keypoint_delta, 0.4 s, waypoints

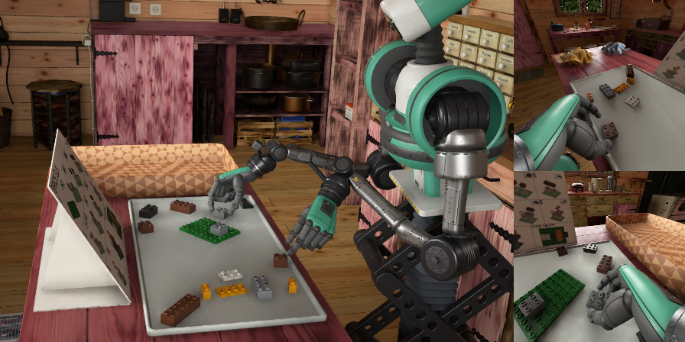R -65 682 1701, -22 82 -53, -92 0 39, 24, tips 15 20 124, 15 74 125, 6 43 75, -10 40 66, -21 39 60. L 109 654 1424, -58 81 0, -1 0 100, 29, tips 15 -16 124, 15 -77 125, 6 -43 74, -10 -40 66, -22 -39 59. Base. Camera 711, 1 32 95, 100 -4 0

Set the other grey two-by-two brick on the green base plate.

R500505498491500503507499498t500506500i500494500m500500500r500500500l500500500 L500500500t500500500i500501500m500500500r500500500l500500499 B500500500
